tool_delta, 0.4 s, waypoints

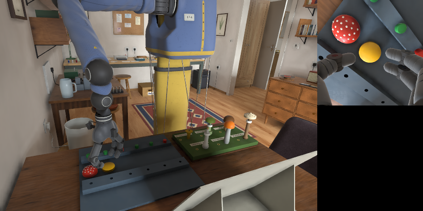R -192 494 641, 1 100 1, 44 -1 90, 56, tips 0 -40 164, 15 39 167, -15 39 166. Base. Camera 1293, 1 36 93, 100 -3 0

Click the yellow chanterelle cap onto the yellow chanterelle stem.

R501499530500500500501t500500500i500500500m500499500 B500500500
